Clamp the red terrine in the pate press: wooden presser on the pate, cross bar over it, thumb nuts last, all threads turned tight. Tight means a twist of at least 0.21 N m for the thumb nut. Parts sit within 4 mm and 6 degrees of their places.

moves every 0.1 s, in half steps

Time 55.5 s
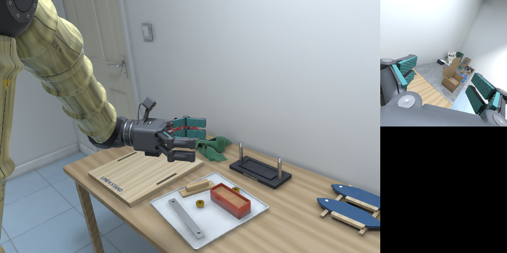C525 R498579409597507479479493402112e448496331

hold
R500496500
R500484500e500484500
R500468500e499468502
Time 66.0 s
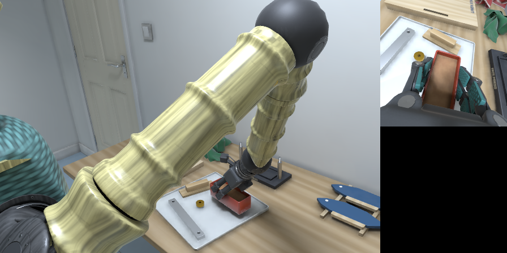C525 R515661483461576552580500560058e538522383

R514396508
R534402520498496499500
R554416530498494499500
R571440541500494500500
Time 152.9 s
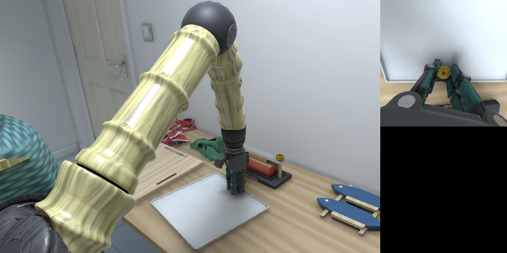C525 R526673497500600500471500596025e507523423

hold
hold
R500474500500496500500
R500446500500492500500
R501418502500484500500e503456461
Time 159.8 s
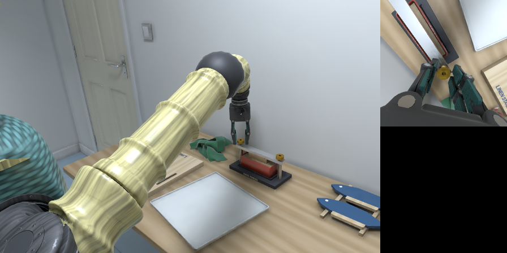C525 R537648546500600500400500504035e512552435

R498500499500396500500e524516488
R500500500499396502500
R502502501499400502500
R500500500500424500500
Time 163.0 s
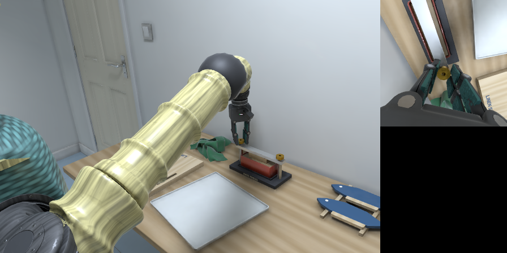C525 R537648546500600500400500493027e514553434

R499498502500540500500e494496500
R499498502501562498500
R499498502501588498500
R499498502501602498500e481488509
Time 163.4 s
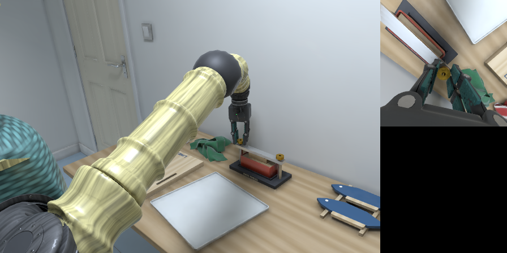C525 R537648546500600500410500545027e511551436

R499498502501604498500
R500498500501604498500
R500498500501606498500
R499498502501606498500
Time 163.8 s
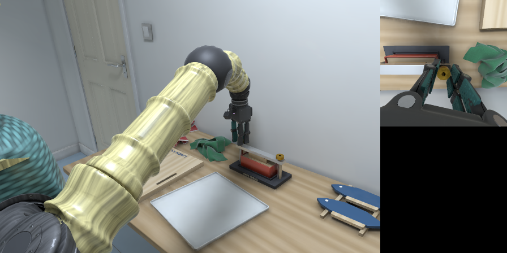C525 R537648546500600500468500595027e506548438

R500498500501604498500
R500498500501604498500e473490513
R500498500499604498500
R500498500501604498500
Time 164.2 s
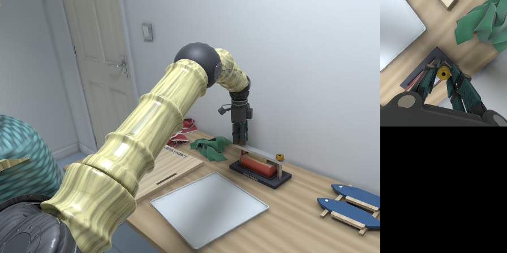C525 R537648546500600500543500590027e500546441

R500498500501604498500
R500498500499606498500
R500498500499606498500e473498513
R500498500501604498500
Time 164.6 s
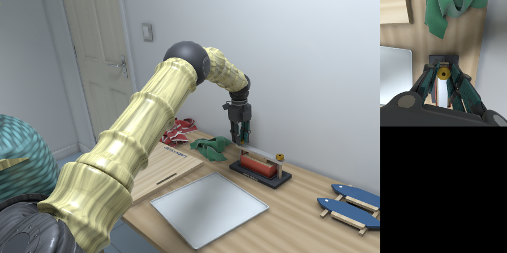C525 R537648546500600500594500534027e493545444

R501498498501596498500
R501498498501562498500
hold
hold
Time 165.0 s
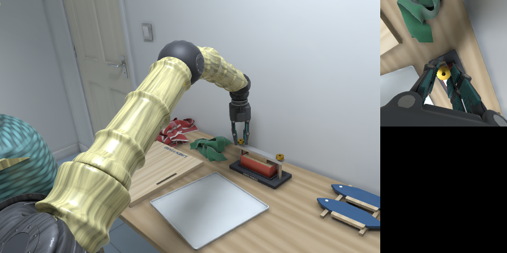C525 R537648546500600500600500497027e490545446

hold
R501498498498456499510
R501498498498414499509
R501498498500396500500
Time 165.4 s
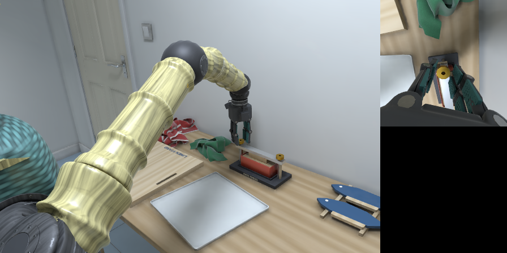C525 R538648546500600500593500537036e492545445

R498500499499396502500
R498500501499396502500e534506483
R499500502500396500500
R502498501500396500500
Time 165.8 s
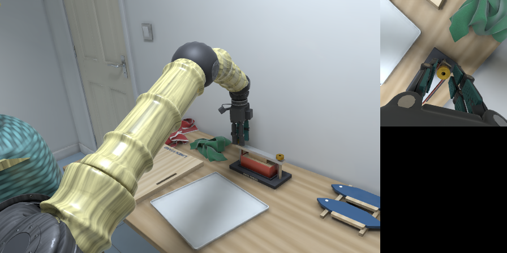C525 R537648546500600500541500591036e498546442

R500498500499394502500
R498500499499396502500
R499502498499396502500e532510484
R500500500500396500500
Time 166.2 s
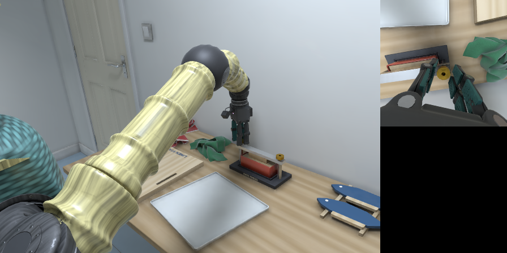C525 R537648546500600500464500593036e504548439

R502498501500396500500
R500498500499396502500
R498500499499396502500e531516486
R498502499500396500500
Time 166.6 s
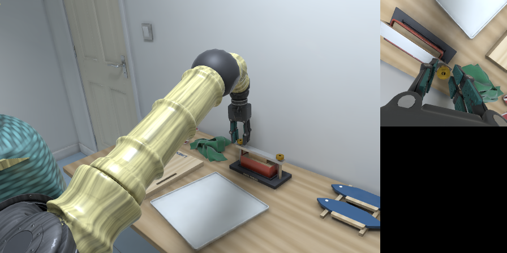C525 R537648546500600500409500542036e510550436

R500500500500396500500
R499498502500396500500
R500498500499396502500e524520488
R501500498499394502500
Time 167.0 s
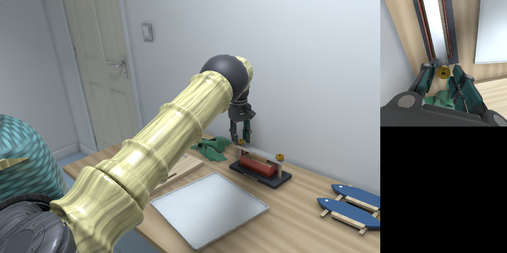C525 R537648546500600500403500475036e515553434

R500502500499400502500
R498498499500424500500
R498500499500450500500
R500500500500464500500
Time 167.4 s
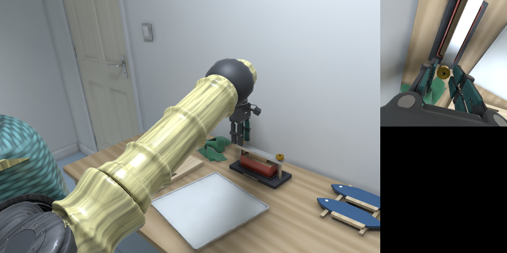C525 R537648546500600500435500424036e518556432

R500500500500466500500e510510495
R498500501500466500500
R500500500500462500500
R500498500500438500500
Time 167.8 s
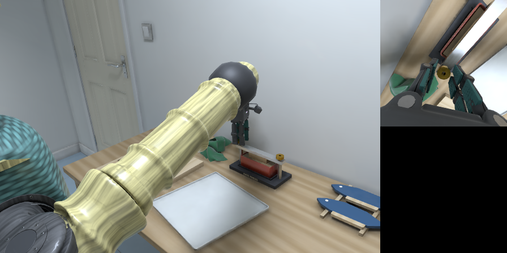C525 R537648546500600500459500409036e519558432

R500498500499418502500
R500500500499442502500
R500500500500484500484
R498500499501538498500
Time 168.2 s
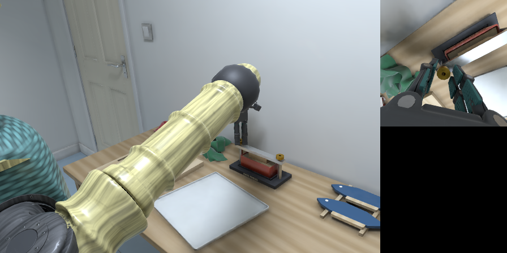C525 R537648546500600500488500401031e521559431

R498500499501582498500e493490504
R500500500500602500500
R500500500500602500500
R500500500501578498494
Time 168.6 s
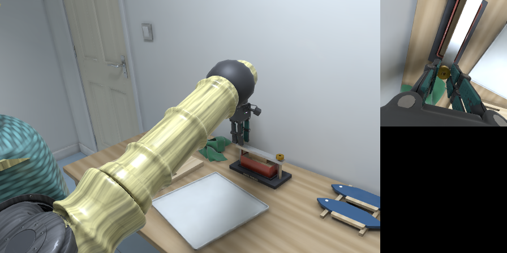C525 R537648546500600500426500433026e518556432

R500500500501550498500
R500500500500536500500
R500500500500534500500
R500500500501534498500
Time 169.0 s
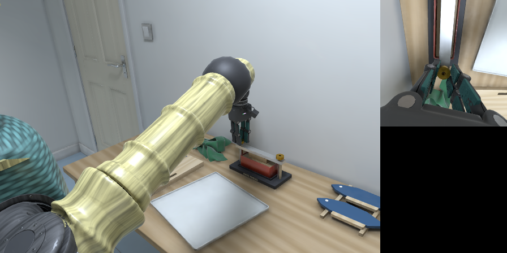C525 R537648546500600500410500456025e516555433

R500500500501534498500
R500500500500534500500e498498499
R500498500500536500500
R500498500500536500500
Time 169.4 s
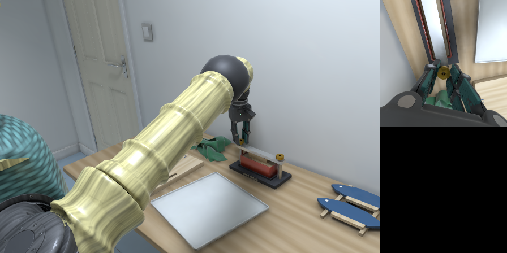C525 R537648546500600500402500481025e515554434

R500498500500534500500
R500498500500534500500
R500498500501538498500
R500498500501562498500
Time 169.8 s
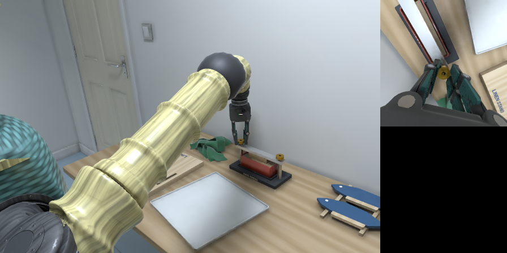C525 R537648546500600500401500510025e513552434

R500498500500590500500e483490508
R500498500500602500500
R500498500501600498500
R500498500501576498500
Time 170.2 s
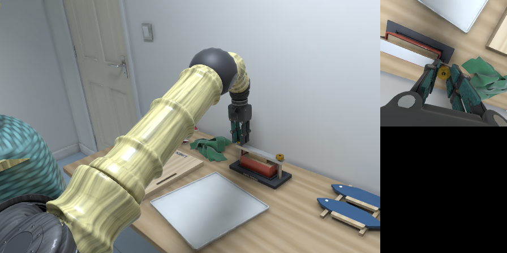C525 R537648546500600500426500568025e509550437

R500498500501550498500
R500498500500536500500
R500498500500534500500e494498505
R500498500500534500500
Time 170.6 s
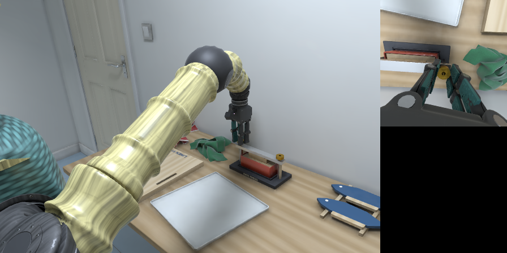C525 R537648546500600500455500589025e507548438

R500498500500540500500
R500498500499564498500
R500498500499588498500e478494510
R500498500501600498500
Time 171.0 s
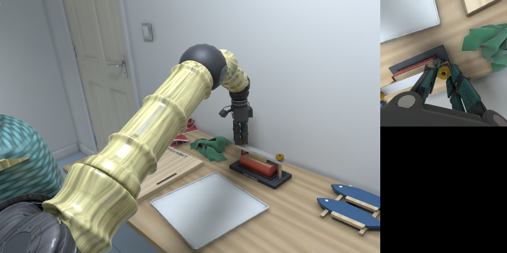C525 R537648546500600500506500600025e503547439

R500498500500604500500
R500498500500606500500
R500498500501606498500
R500498500501604498500
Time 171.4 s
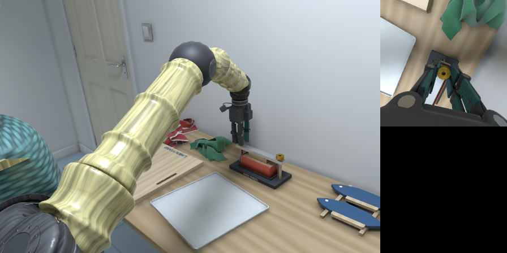C525 R537648546499600500575500567025e497546442

R500498500499604498500e471498515
R500498500499604498500
R500498500501598498500
R500498500501562498500
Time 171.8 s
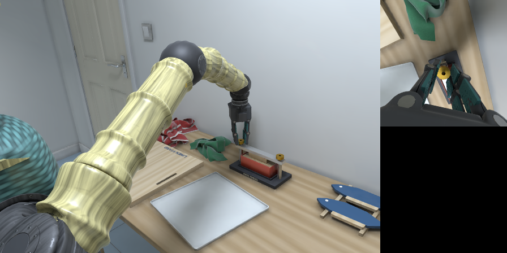C525 R537648546499600500600501507025e491545445

hold
hold
hold
R500498500500458500510
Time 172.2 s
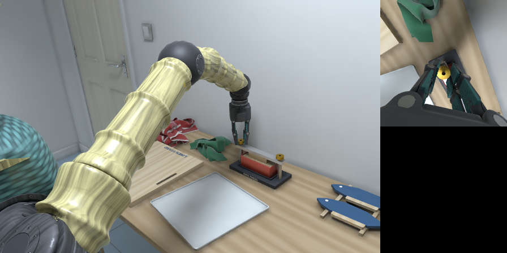C525 R537648546500600500600500501026e490545446

R500498500500414500500
R501500498500396500500
R498502499500394500500e534502483
R498500499500396500500
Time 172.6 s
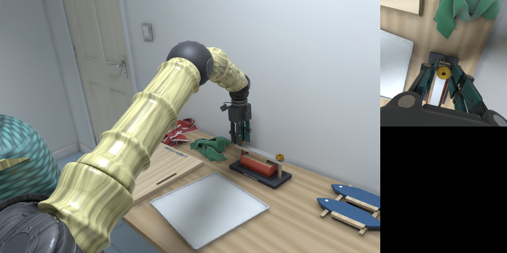C525 R537648546500600500572500570035e495545443

R500498500499396502500
R500498500499396502500
R500500500500396500500
R500500500500396500500
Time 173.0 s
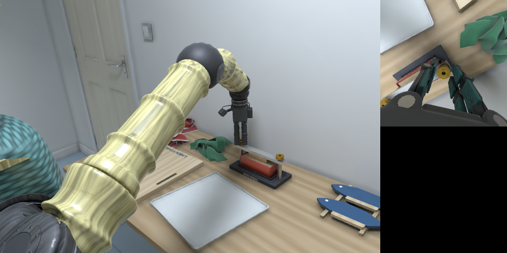C525 R537648546501600500503500600035e501546440

R498500499499396502500e534514485
R500500500499396502500
R500502500500396500500
R500500500500396500500
